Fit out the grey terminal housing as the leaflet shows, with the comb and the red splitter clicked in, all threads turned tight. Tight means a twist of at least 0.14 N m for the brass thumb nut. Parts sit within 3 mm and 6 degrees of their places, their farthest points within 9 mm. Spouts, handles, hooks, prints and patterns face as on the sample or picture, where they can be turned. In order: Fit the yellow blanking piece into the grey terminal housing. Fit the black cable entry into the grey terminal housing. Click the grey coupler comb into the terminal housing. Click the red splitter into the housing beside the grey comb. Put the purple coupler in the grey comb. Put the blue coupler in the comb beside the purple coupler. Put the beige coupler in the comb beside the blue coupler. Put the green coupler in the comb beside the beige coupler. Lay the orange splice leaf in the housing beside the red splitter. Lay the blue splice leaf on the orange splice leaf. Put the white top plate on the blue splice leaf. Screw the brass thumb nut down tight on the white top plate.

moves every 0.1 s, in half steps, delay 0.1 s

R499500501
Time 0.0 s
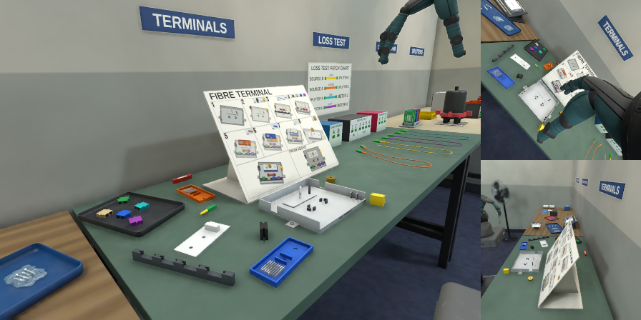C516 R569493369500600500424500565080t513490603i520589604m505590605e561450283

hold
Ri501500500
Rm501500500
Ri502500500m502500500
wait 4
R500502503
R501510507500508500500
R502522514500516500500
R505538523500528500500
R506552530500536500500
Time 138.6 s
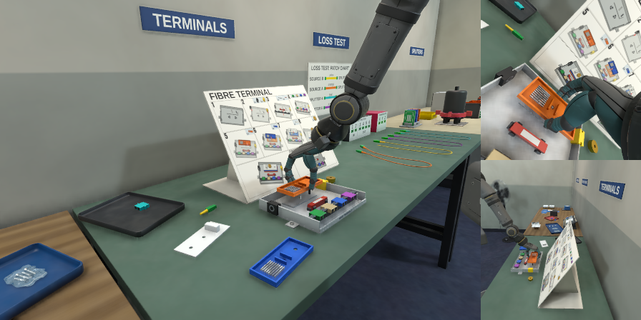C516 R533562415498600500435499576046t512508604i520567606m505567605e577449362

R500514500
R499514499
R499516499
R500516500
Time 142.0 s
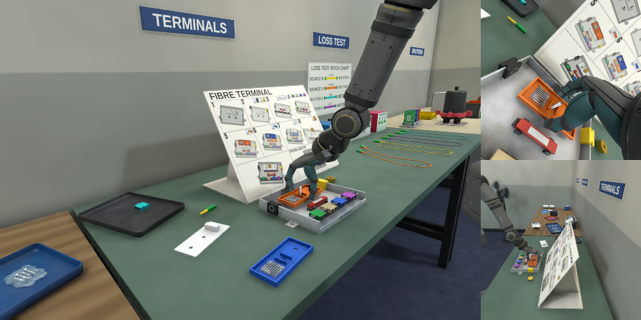C516 R533568415497600501435497576046t512508604i520567606m505566605e574454364

hold
hold
hold
hold
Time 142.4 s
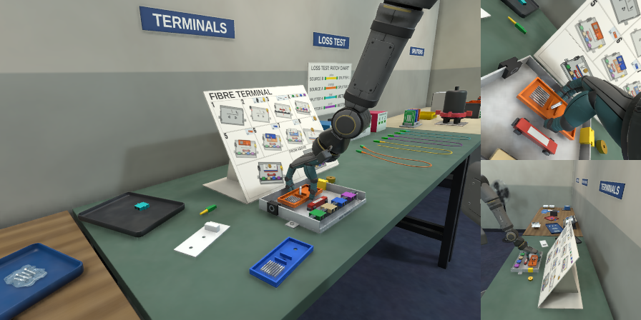C516 R533568415497600501435497576046t512508604i520567606m505566606e574454364

hold
R500502500500500500500
R500504500503502503500
R500506500507502504500
R501506499507500504500
R500506500506500503500
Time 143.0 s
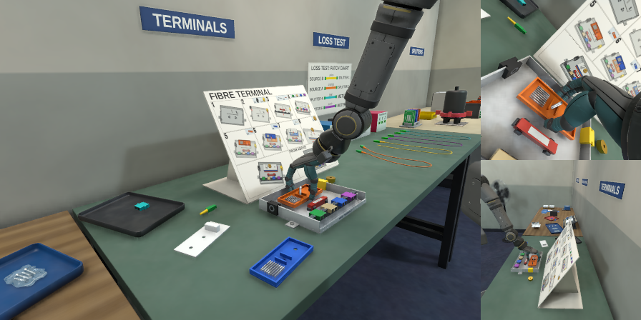C516 R533568415496600503435495576046t512508604i520567606m505567606e574454364

R500504500503500503500
hold
hold
hold
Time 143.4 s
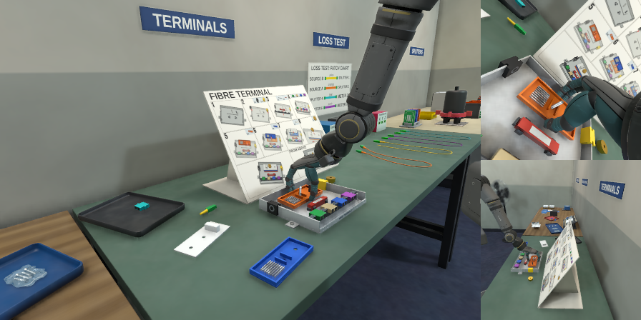C516 R533569415493600506435492576046t512508604i520567606m505567606e573454364

hold
R500502500t501509500i500496500m500496499
R501500499t500499500i500499500m500499500
Ri500501500m500501500
Rt500499500i500502500m500502500
Rt500498500i500502500m500503500
Rt500497500i500502500m500503500
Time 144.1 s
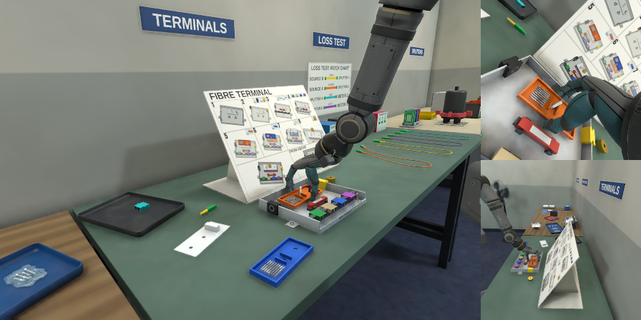C516 R534569414493600506435491576049t512506604i520569606m505568606e573454364

Rt500497500i500504500m500505500
Rt500498500i500503500
R497496500m499505500
R497478500
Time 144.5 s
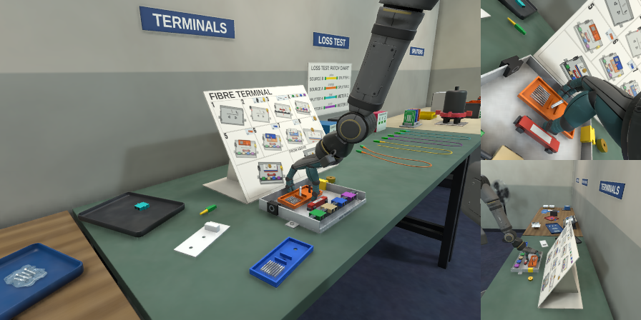C516 R534569414493600505436492576055t512504604i520572606m505570606e573454364

R496456498m499505500
R493432487499498499500i500501500
R488418467t501497500i500505500m501504500
R477430434497496497500
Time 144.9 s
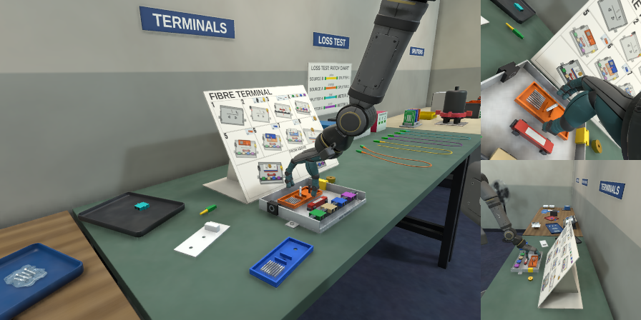C516 R533564414494600505435492576058t512503604i520573606m504575606e575450362

R467450403497494497500t501498500
R460474378496492496500
R455488367496490496500
R455496364496490496500
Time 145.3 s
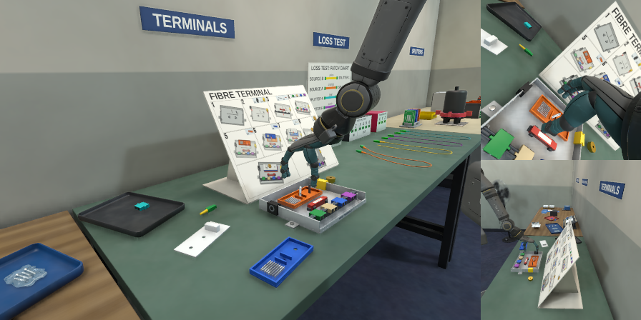C516 R529555402495600504433493574064t513501604i520577606m505578606e573441351

R455498364497490494500
R455500364497490494500
R455502364496490493500
R456508366495492494500
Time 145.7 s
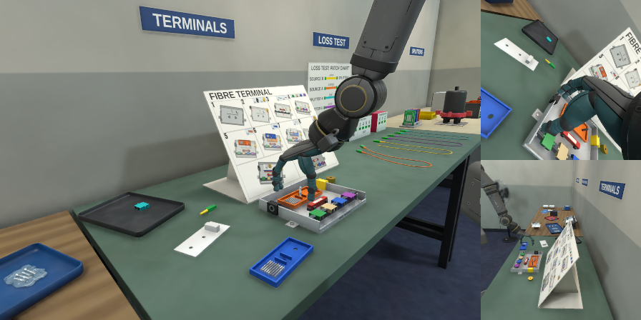C516 R522554380497600502429496571064t513501604i520577606m505578606e567437339

R458516373496492496500
R465534398496494496500
R477550428
R486552461499496499500
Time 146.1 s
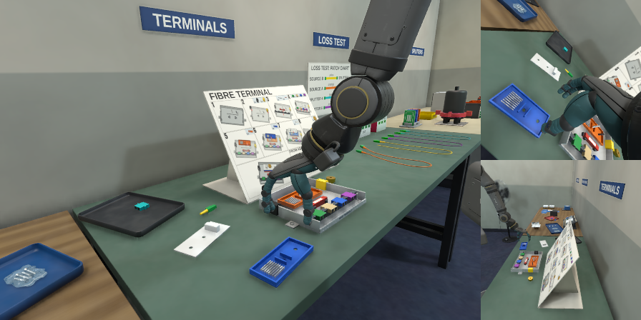C516 R516556361500600500426500568064t513501604i520577606m505578606e561437328

R494544481
R496528493
R499514499
hold
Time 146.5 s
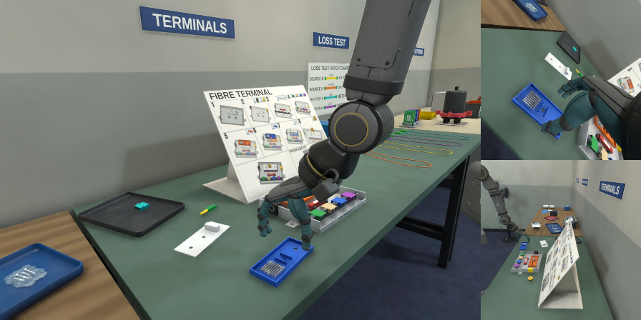C516 R514563356501600500425501566064t513501604i520577606m505578606e555442327

R500502500
hold
hold
R500512500501500501500
R500526500
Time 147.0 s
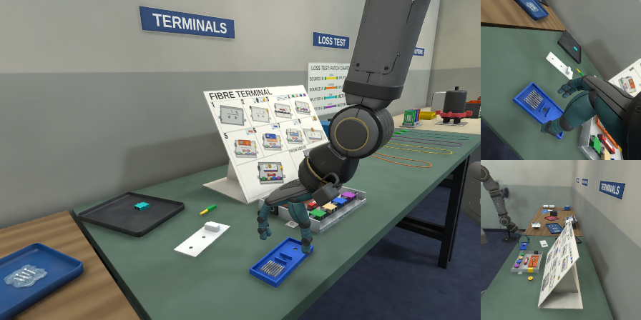C516 R514564355500600499425501566064t513501604i520577606m505578606e554442328

R499532501
R499534501501500501500
R499530501
R500526500t500503500i500499500m500498500
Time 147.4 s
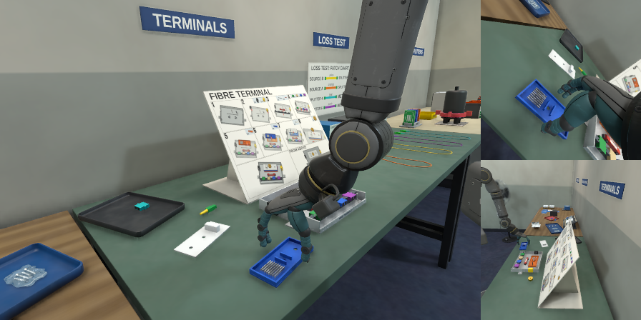C516 R514568355500600500425500566064t513501604i520577606m505578606e551446329

Rt500505500i500497500m500496500
R501508501t500505500
Rt500505500i500497500m500495500
Rt500505500i500497500
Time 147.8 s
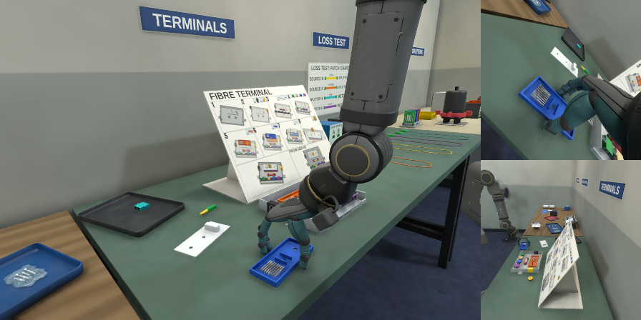C516 R514571355499600501425499566058t513505604i520575606m505576606e549448330

R500500500t500505500i500497500m500495500
Rt500505500i500496500m500495500
Rt500504500m500495500
Rt500499500i500496500m500499500
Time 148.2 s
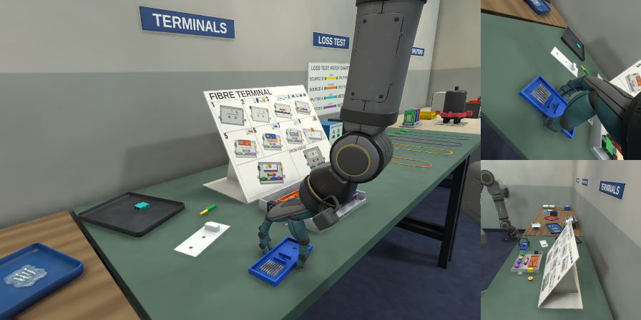C516 R514571355499600501425499566049t513509604i520572606m505572606e549448330

Rt500503500i499500500m500498500
Rt500510499i499497500m500495499
R500498500t501517498i499495499m500492498
R500480500t501517497i500493499
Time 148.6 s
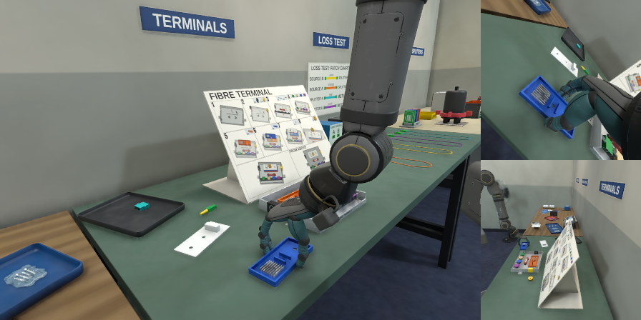C516 R514571355499600501425499566048t513510604i520571606m505571606e549448330

R500456503t501517497i500492499m500491498
R501426507i500491500
R505406517m500490499
R515414549500504500500
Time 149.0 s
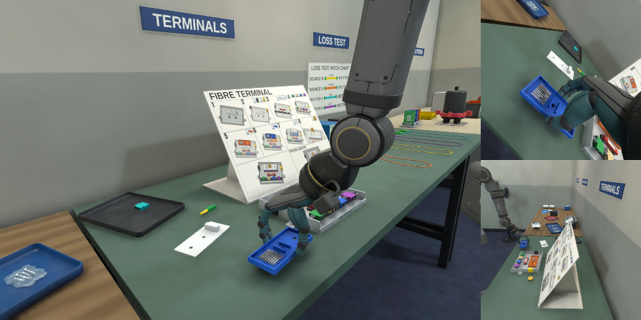C516 R514564356499600501425499566046t513511604i520570605m506570605e553444329

R528434583500506500500
R539462615500508500500
R544480629500508500500
R545492636500508500500
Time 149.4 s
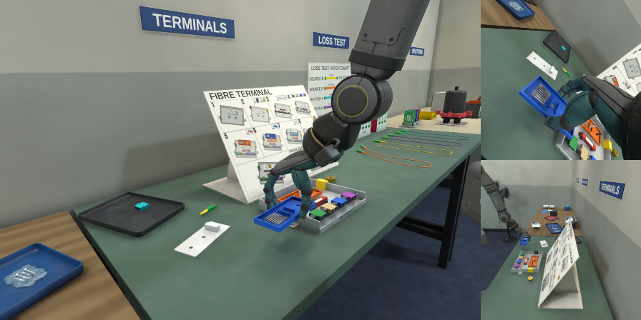C516 R518554368499600501427499568046t513511604i520570606m506570606e563436330

R546498637500508500500
R546498637500508500500
R548500636500508500500
R546502635500508500500
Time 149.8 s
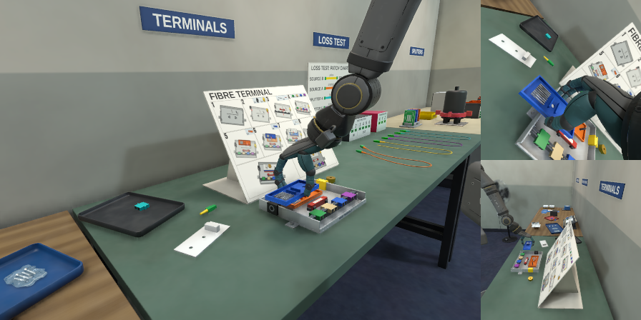C516 R525554389499600500430499571046t513511604i520570606m506570606e569438343

R545506630501508501500
R539516615501508501500
R534526595
R521532563
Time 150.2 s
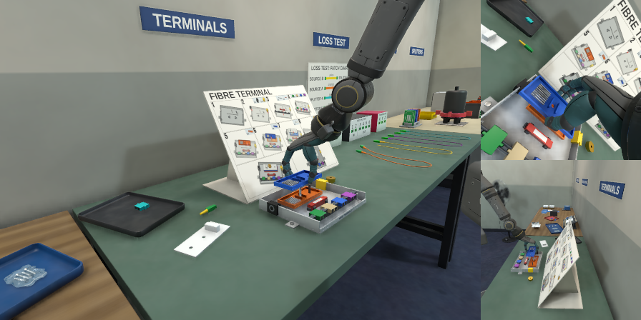C516 R532555408499600501433499574046t513511604i520570606m506570606e577442355

R513532534501502499500
R504522513
R501512504
hold
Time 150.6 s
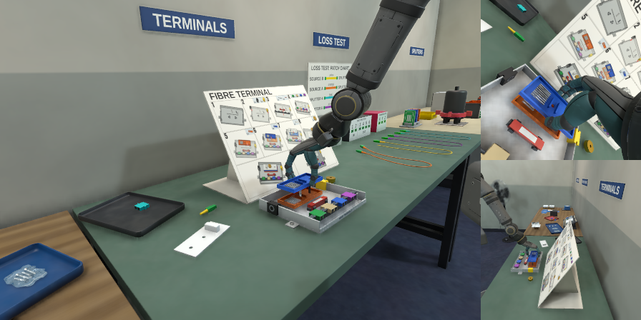C516 R534560414499600501434499575046t513511604i520570606m506570606e578448361

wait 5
R499500499
R499500499500500503500
R499502499
R499504499
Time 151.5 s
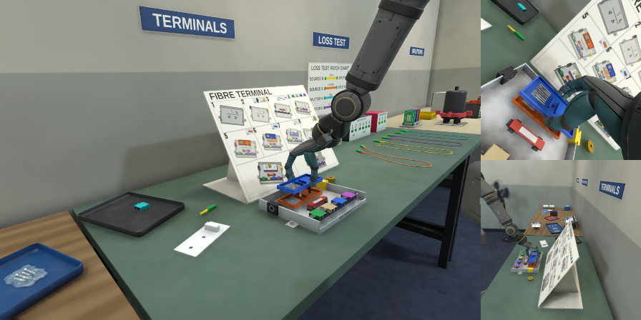C516 R534560414499600501434499575046t513511604i520570606m506570606e578448361

R500508500
R500512500
R500514500
R500516500
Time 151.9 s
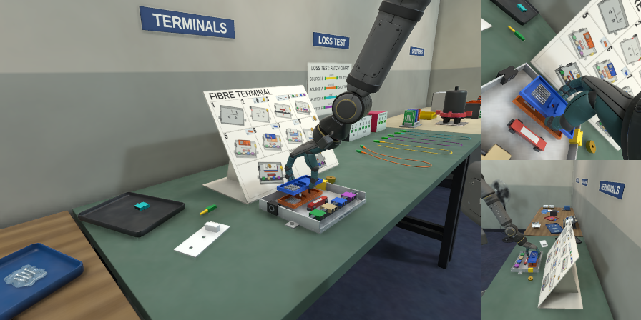C516 R534561414498600501434498575046t513511604i520570606m506570606e578449362

R500516500
R499516499
R499514499
R499516499
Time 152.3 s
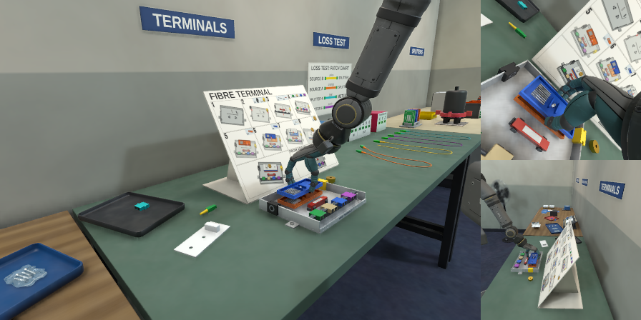C516 R534564414498600501434498575046t513511604i520570606m506570606e577450363

R500516500
R500516500
R500512500
hold
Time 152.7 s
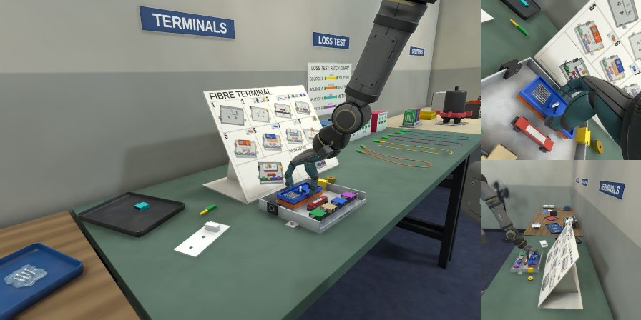C516 R534566414498600501434498575046t513511604i520570606m506570606e576452364

hold
hold
Rt501509499i500496499m499495499
R501498499t500500501i500499500m500499500
Rt500499500i500501500m500501500
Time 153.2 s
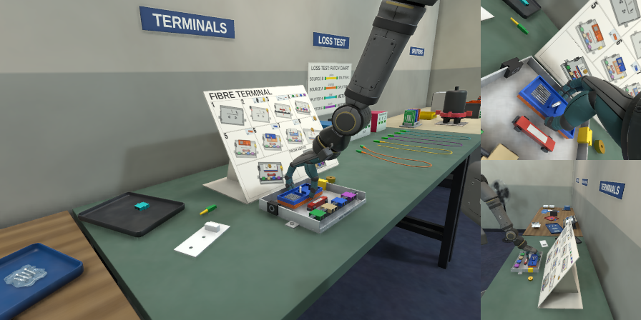C516 R534567414498600501434498575047t513511604i521570605m505570606e576453364

Rt500499500i500502500m500502500
Rt500498500i500502500m500502500
Rt500497500i500503500m500503500
hold
Rt500498500
R497496500t500498500i500499500m500499500
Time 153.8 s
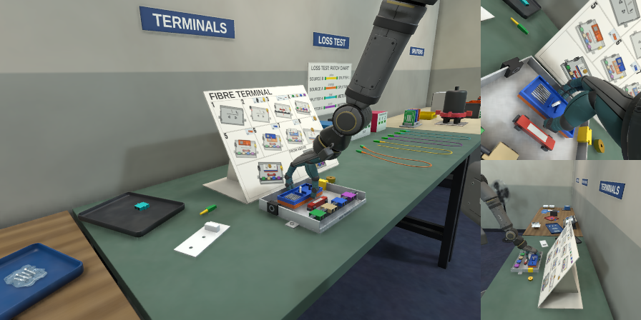C516 R534567414498600501434498575055t513507604i521574606m506574606e576452364

R497478500
R496456498500502500500t500503500i499498500m500497500
R486436491500510500500t500509500i499493500m500492500
R471430481500520500500t500512500i500489500m500488500
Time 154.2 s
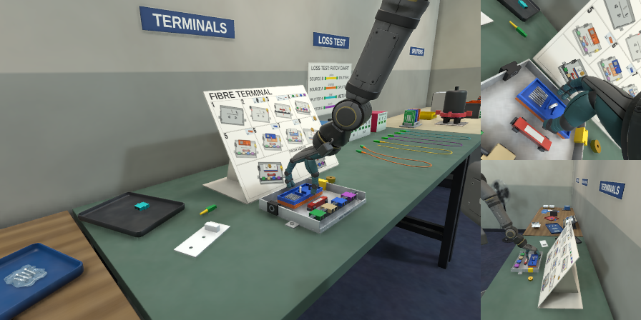C516 R534563414498600501434498575053t513507604i520573606m506573606e576451363

R450442470499532499500t500512500i500489500m500488500
R436462461499540499500t500502500i500495500m500498499
R428478458499546499500t500504499i500498499m500497499
R425486455500550500500t499500500i500497500m500497500
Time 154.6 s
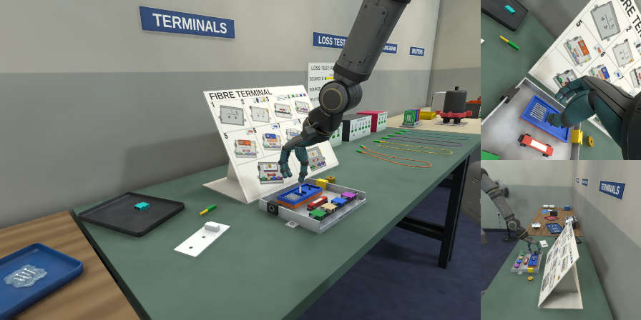C516 R527555409499600500447499585033t513517605i520562606m506562605e568444352

R422492455501552499500t500503500i500495500m500495500
R419492455503552500500t500501500i500499500m500499500
R418494453503550500500t501509498i499496499m500496498
R417492455501550501500t500501500i500499500m500499500
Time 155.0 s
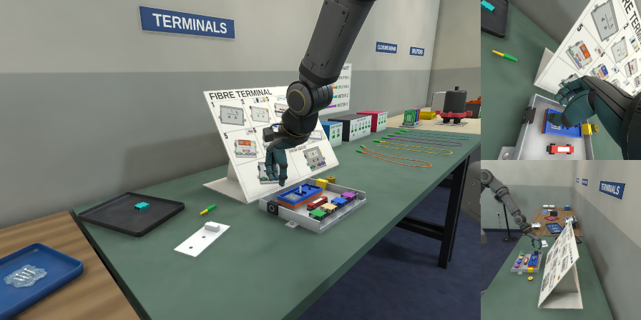C516 R516555403500600500473500596027t513519604i520559605m506559605e549449332

R417494452501548501500t500505499i500496499m500496499
R418494453501550501500t499498501i500500501m500501501
R420496452501550499500t500503500i500499500m500499500
R421498453501550499500t500498501i500501501m500502501
